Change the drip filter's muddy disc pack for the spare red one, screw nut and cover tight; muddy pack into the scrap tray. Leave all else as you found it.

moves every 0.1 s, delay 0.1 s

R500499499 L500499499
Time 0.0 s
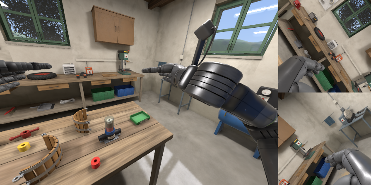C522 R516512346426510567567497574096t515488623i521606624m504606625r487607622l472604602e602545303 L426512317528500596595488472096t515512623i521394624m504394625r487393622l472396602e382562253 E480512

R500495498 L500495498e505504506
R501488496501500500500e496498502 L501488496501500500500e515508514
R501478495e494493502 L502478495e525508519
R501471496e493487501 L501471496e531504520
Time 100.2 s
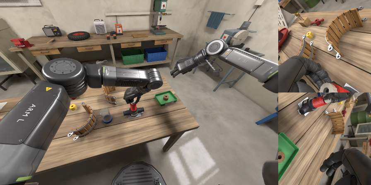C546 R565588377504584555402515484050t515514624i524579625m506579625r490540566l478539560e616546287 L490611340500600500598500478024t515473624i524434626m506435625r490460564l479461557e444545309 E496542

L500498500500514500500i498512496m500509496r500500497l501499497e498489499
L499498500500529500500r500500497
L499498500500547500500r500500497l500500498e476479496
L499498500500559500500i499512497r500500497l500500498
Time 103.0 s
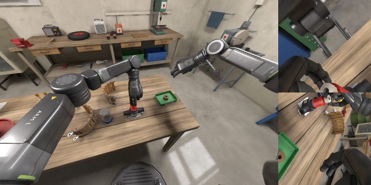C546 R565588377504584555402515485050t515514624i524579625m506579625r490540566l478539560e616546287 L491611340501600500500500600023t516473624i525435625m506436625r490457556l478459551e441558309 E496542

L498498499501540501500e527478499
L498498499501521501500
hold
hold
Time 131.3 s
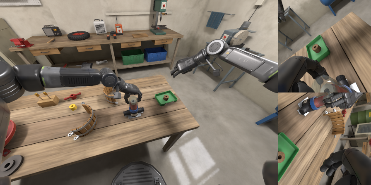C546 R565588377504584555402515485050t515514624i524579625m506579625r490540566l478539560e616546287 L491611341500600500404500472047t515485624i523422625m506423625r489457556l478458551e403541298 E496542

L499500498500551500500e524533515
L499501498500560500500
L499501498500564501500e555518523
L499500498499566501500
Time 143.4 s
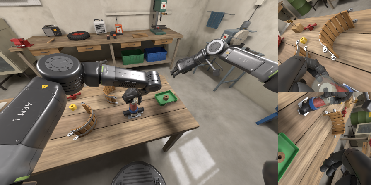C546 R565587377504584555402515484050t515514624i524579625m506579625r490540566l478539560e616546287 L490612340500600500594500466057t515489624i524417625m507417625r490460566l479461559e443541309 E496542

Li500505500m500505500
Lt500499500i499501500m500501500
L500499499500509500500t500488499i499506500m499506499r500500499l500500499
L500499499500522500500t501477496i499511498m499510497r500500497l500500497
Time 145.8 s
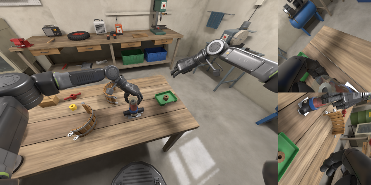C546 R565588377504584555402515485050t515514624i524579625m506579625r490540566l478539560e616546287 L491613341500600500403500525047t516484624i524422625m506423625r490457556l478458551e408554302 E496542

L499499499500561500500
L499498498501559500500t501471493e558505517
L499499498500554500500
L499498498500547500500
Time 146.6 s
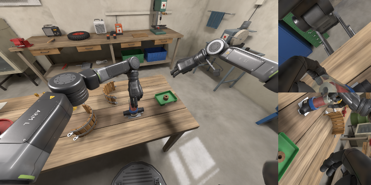C546 R565588377504584555402515485050t515514624i524579625m506579625r490540566l478539560e616546287 L491613340501600500490500600046t525484624i522422625m504424625r490457556l478458551e441556309 E496542

Lt487471493i500516497
L496498499500503500500t484471492m502511497
Lt482471492m503511497
Lt484475494i500514498m503510497
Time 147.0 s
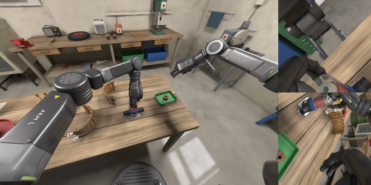C546 R564588377504584555402515484050t515514624i524579625m506579625r490540566l478539560e615546287 L491613341501600500496500600045t525483624i522421625m503425625r490457556l478458551e443556309 E496542

Lt493490499i500506500m501504499
Lt501500500i500499500m499500500
Lt501501500i500499500m500499500
Lt500501500i500498500m500498500
L497490499t500502500i500498500m501498500
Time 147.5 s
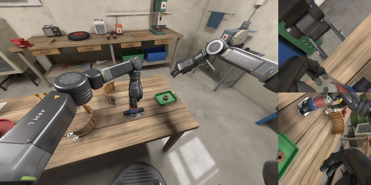C546 R565588377504584555402515484050t515514624i524579625m506579625r490540566l478539560e616546287 L491613341501600500497501600049t526485624i522420626m502423625r490457556l478458551e443556309 E496542

L498478499t499504500i500496500m501496500
L496464498502495500500t495510500i500491500m502490500r500501502l501502503
L492457496505488500500t492510500i501490500m502488500r500502506l500502505e473476498
L483462494509476499500t492507500i501494500m502492500r500502505l500501504e450474495
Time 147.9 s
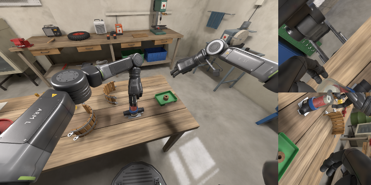C546 R565588377504584555402515484050t515514624i524579625m506579625r490540566l478539560e616546287 L490604341500600501494499600063t523492625i522413626m504415626r490458557l479460552e439551309 E496542

L475472492512466498500i501499500r500503504l500501502e432478488
L470481490513459496500t497501500r500502503l500500502e421484479
L470484490514457494500r500501503e423486472
L471484490515457491500
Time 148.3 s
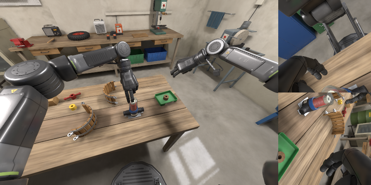C546 R565587377504584555402515484050t515514624i524579625m506579625r490540566l478539560e616546287 L481594338499599517453485587072t516497625i524410626m506410625r490461563l478461556e412543303 E496542

L472484490515459489500l501500502
L472485490515460488500r500499501
L474486491514463487500r500499501e445496454
L479488492511471489500r500499501l500500501
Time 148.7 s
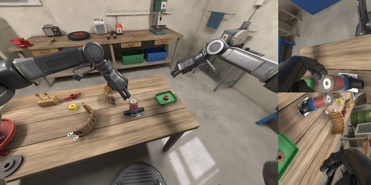C546 R565588377504584555402515484050t515514624i524579625m506579625r490540566l478539560e616546287 L472589337498594533417480552072t516497625i524410626m506410625r490461565l479461558e393541291 E496542

L485491494508479491500
L492495496504489495500r500500501
hold
hold
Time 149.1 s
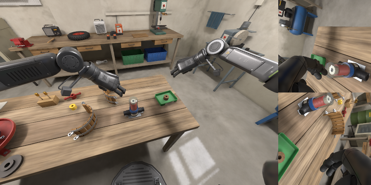C546 R565587377504584555402515484050t515514624i524579625m506579625r490540566l478539560e616546288 L466585335498590543403487521072t516497625i524410626m506410625r490460566l479461559e380540280 E496542

hold
hold
hold
hold
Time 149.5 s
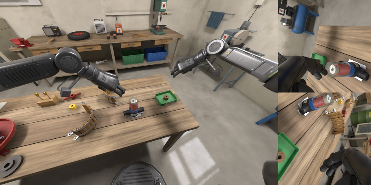C546 R565587377504584555402515484050t515514624i524579625m506579625r490540566l478539560e616546287 L466585335498590543403487522072t516497625i524410626m506410625r490460566l479461559e380540279 E496542

hold
hold
hold
hold
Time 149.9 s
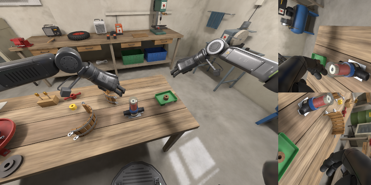C546 R565587377504584555402515485050t515514624i524579625m506579625r490540566l478539560e616546287 L466585335498590543403487522072t516497625i524410626m506410625r490460566l479461559e380540280 E496542

hold
hold
hold
hold
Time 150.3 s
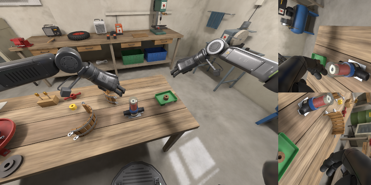C546 R565587377504584555402515485050t515514624i524579625m506579625r490540566l478539560e616546287 L466585335498590543403487522072t516497625i524410626m506410625r490460566l479461559e380540280 E496542

done
